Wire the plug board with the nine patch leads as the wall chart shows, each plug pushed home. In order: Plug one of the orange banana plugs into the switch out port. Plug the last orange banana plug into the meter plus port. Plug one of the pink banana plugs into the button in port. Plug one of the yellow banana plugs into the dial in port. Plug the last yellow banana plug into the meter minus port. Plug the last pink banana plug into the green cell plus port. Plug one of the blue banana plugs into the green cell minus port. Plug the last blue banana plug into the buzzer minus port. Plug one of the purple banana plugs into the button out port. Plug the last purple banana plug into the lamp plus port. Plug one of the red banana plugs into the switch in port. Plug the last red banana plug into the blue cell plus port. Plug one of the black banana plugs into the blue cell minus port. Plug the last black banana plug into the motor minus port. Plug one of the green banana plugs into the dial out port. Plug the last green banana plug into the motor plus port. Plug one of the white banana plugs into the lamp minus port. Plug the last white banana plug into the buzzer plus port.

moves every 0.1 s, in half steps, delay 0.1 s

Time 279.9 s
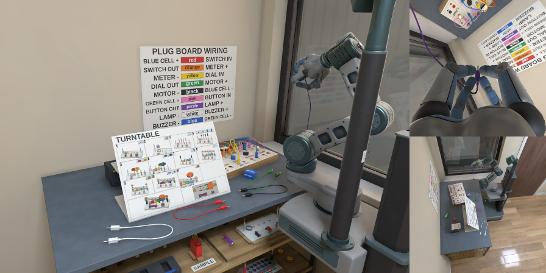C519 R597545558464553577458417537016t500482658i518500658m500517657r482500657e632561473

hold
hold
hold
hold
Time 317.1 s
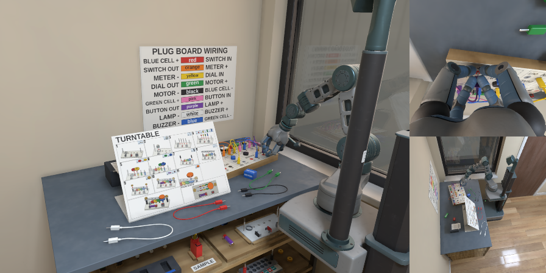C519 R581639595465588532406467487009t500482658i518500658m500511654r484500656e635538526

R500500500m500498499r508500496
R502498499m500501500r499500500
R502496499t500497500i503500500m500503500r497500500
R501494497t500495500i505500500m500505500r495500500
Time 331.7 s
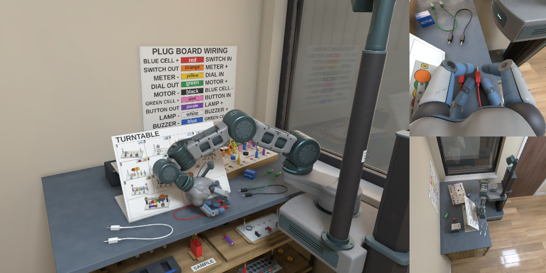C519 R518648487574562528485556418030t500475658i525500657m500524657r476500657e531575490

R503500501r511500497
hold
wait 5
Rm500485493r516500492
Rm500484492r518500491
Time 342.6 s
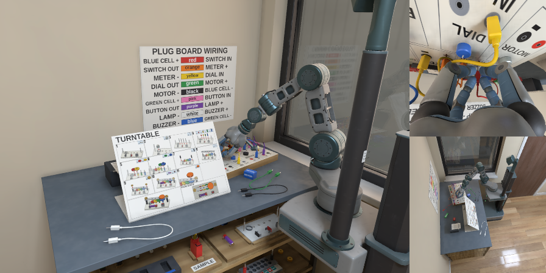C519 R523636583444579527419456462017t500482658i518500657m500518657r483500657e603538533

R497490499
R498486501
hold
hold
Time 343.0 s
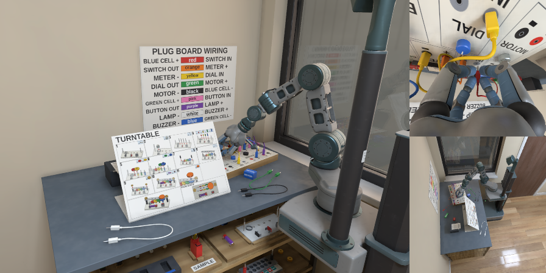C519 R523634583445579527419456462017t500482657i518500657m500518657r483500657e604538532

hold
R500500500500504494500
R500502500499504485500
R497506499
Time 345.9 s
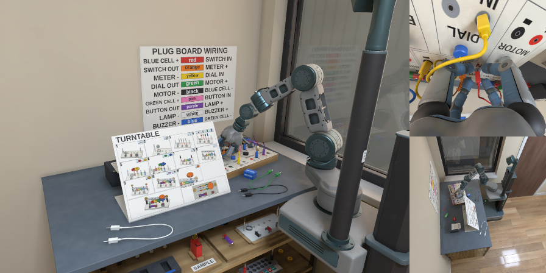C519 R523638584459589523409465476031t500475658i525500657m500526658r472500657e597539533

R484492510464548466500
R484496510466548463500r502500500
R486500507473542467500
R489502506482534473500
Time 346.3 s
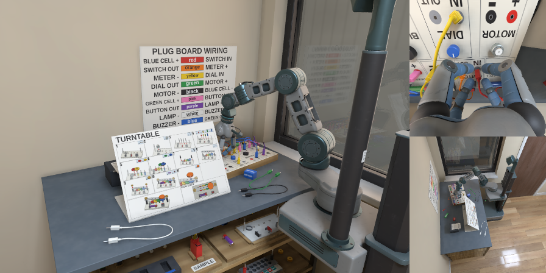C519 R520636585487599507402486515030t500475658i525500657m500525658r476500657e581544538

R494500502490520484500
hold
hold
Rr499500501
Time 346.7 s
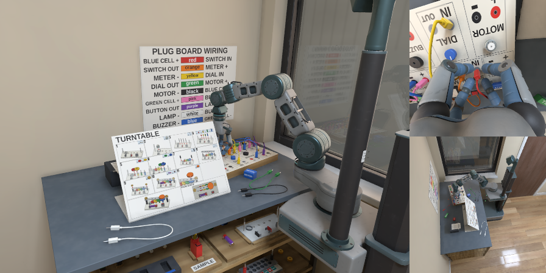C519 R519636585500600499405500531030t500475658i525500657m500525658r476500657e572549542

hold
hold
Rt500505500i495500500m500494500r506500500
hold
R500502500t500505500i495500500m500494500r507500499
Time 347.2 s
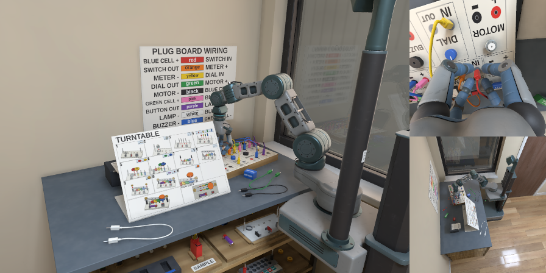C519 R519636585500600500405500531029t500476658i524500657m500524658r476500658e572549542

Rt500505500i495500500m500494500r506500500
Rt500505500i495500500m500494500r506500500
R500500500t500505500i495500500m500494500r501500500
Rt500505500i495500500m500494500r499500499
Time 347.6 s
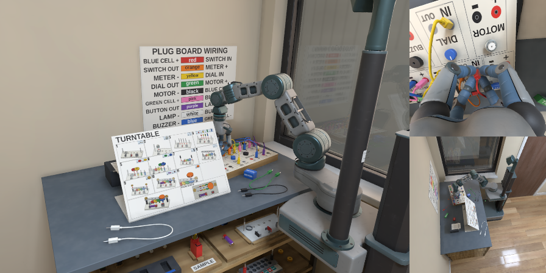C519 R519637585500600500405500531016t500482658i519500657m500517658r483500658e572549542

Rt500505500i495500500m500499499
Rt500500499i495500500
Rt500508495i489500494m500486493r511500495
Rt500519488i474500482m500469481r528500484
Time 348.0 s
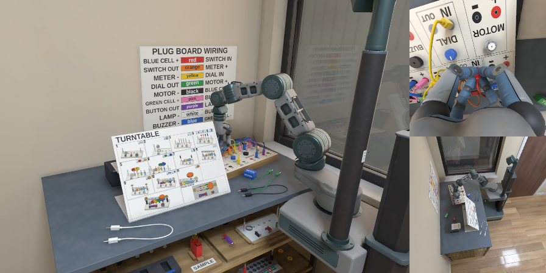C519 R519636585500600500405500531010t500486658i514500658m500515658r483500657e572549542

Rt500524485i467500475m500463474r535500477
Ri469500476
Ri469500477m500465475
hold
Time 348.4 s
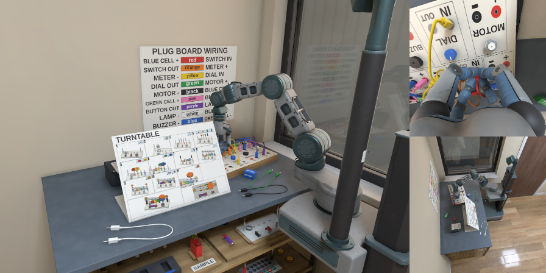C519 R519637585500600500405500531005t500488657i511500656m500512657r486500656e572549542

hold
hold
R500500500
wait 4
R500504500
R500508500
R500512500t500524485i467500475m500463473r534500476
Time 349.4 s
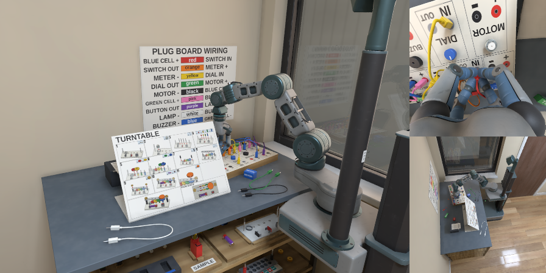C519 R519637585500600500405500531005t500488656i511500656m500512657r486500656e572549542

R500514500t500527482i464500470m500460468r538500471
R502516499t500529479i461500465m500456463r541500466
R502518499t500530478i459500463m500455460r542500464
R500520500
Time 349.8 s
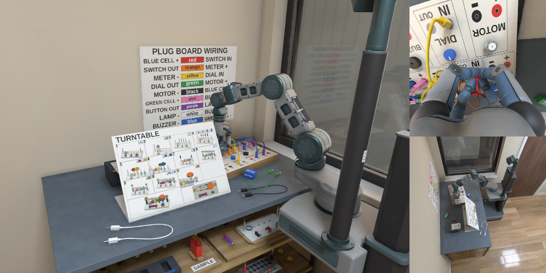C519 R519638585500600500405500531005t500488656i510500656m500512657r486500656e572550542

R500518500
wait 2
R500514500t500527482i463500469m500459466r539500469
R500512500t500512491i481500485m500478483r521500485
R500510500t500494499i505500498m500503497r498500498
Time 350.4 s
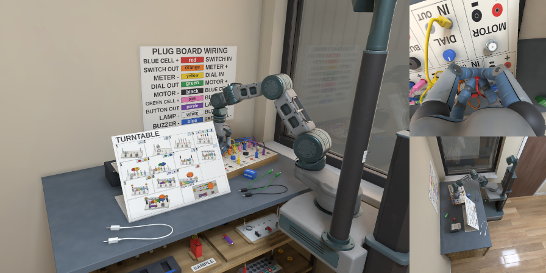C519 R519638585500600500405500531005t500488656i511500656m500512657r486500656e572550542

R500508500t500487501i514500501m500512500r489500501
R500504500t500486502i515500502m500514501r488500502
R500498500i513500503m500513502r488500503
Rt500498501i505500501m500505501r491500502
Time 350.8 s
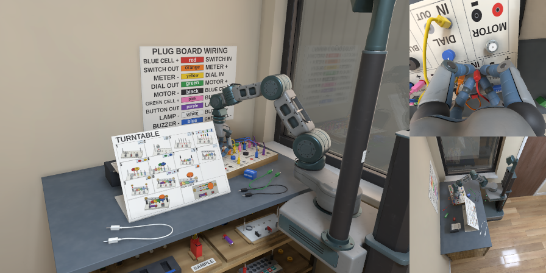C519 R519639585500600500405500531028t500475657i523500657m500523657r478500657e571550542

Ri500500501
R501498502i499500500m500499500r496500501
R501494502i499500500m500499500
R502486499r499500500
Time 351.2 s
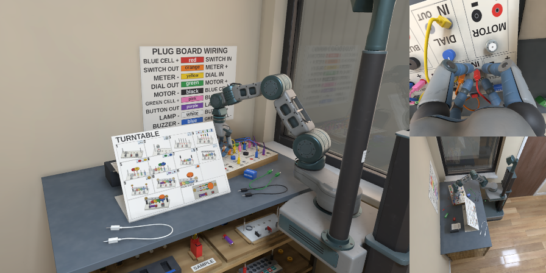C519 R519639585500600500405500531031t500475658i525500658m500525657r472500658e572550542

R502478499r501500500
R503462501
R500446500r502500500
R499424498r503500500
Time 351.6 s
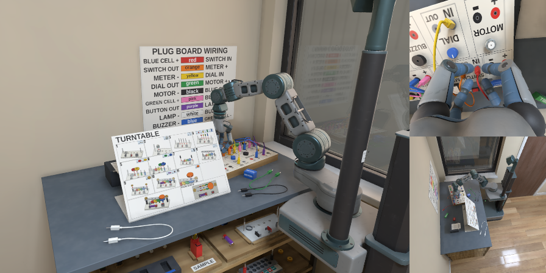C519 R520632586500600500405500531031t500475658i525500657m500525657r472500658e573549541

R497406499
R500400500
R500406500
R500428500
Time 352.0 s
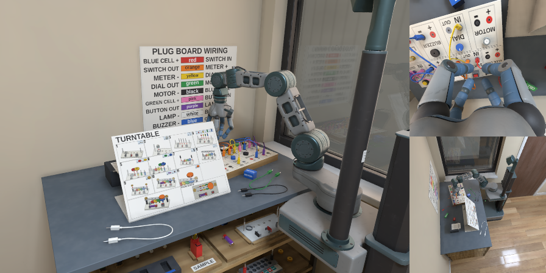C519 R519613585500600500405500531031t500475658i525500657m500525657r475500658e574546539

R499454498
R500480500
hold
hold
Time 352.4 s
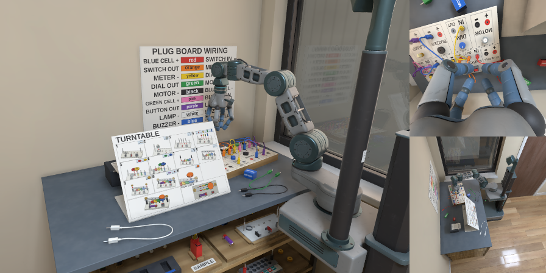C519 R519604585500600500405500531031t500475658i525500657m500525657r475500658e574545538

R488500507505514509500
R474500516511530519500
R459502523514546533500
R449504529514560544500
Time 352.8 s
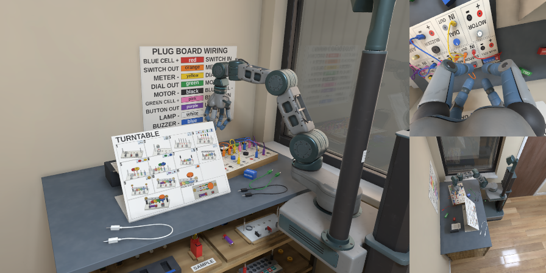C519 R515604588491599506411490544031t500475658i525500657m500525657r475500658e575545537

R441506532507568555500e543484489
R438512533500572559500e538490495
R438518533489576557500
R434524530477576553500
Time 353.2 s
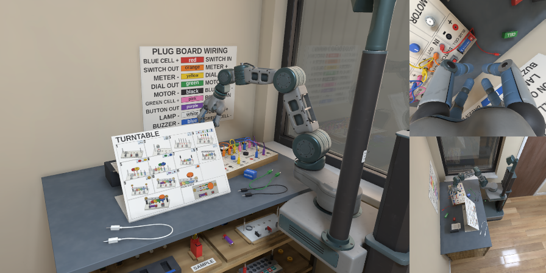C519 R502606595462590521452461579031t500475658i525500657m500525657r475500658e582542535

R432530529467576550500
R434534530461574550500
R436534529457572552500
R435536527454568550500
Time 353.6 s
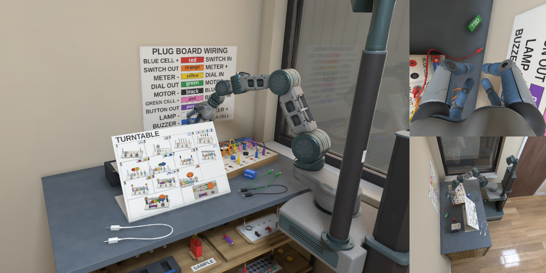C519 R488612601444579526514478597031t500475658i525500657m500525657r475500658e578544539

R435536527453566551500
R435540527451562552500
R432554529450556550500
R429570532450550545500
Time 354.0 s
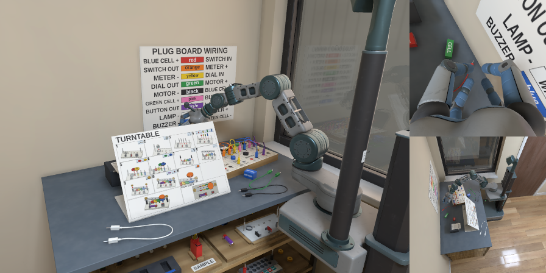C519 R474620607431566529556524579031t500475658i525500657m500525657r475500658e571550544

R430580530460538536500
R441580525471526525500
R463566515482516515500
R484548508
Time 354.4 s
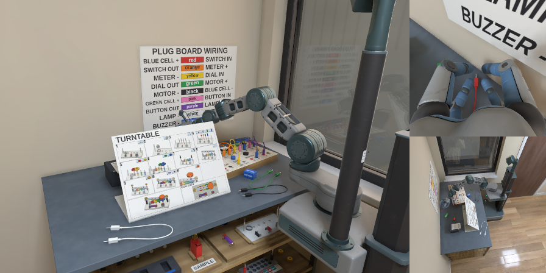C519 R460636613425558530564556553031t500475658i525500657m500525657r475500658e559564551

R497526503499502503500
hold
hold
hold
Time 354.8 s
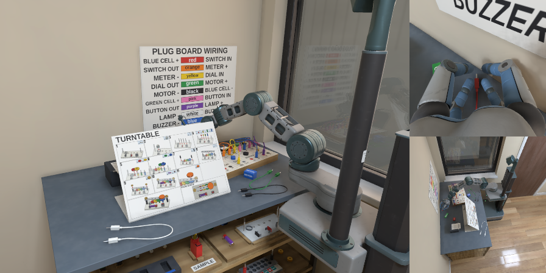C519 R459640613424557531564558550031t500475658i525500657m500525657r475500658e557569553

R505516496
R508532493
R507538495
R504530499
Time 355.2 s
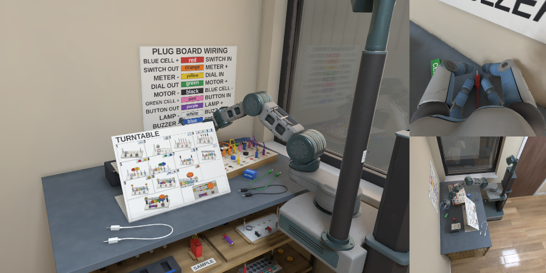C519 R460644612424557531564558551031t500475658i525500657m500525657r475500658e557570553

R502518499
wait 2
Rr499500500
Rt500507500i493500500m500492501r508500501
Rm500488498r513500497
